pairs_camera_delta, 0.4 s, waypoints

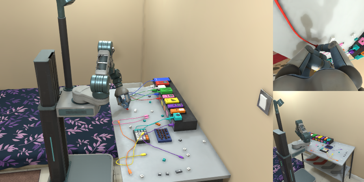R -76 119 2112, 34 94 4, 57 -17 -80, 0, tips 0 21 128, 7 0 153, 0 -19 95, -7 0 152. Base. Camera 1115, 2 -89 -46

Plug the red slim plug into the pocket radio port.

position x=+34 y=-12 z=+6 rotation rx=+0.3 ry=-6.1 rz=-2.6 thumb thumb_x=+0 thumb_y=+6 thumb_z=-6 index index_x=-17 index_y=+0 index_z=-12 middle middle_x=+0 middle_y=-5 middle_z=+3 ring ring_x=+17 ring_y=+0 ring_z=-12 | base forward=+0 left=+0 turn_left=+0.0
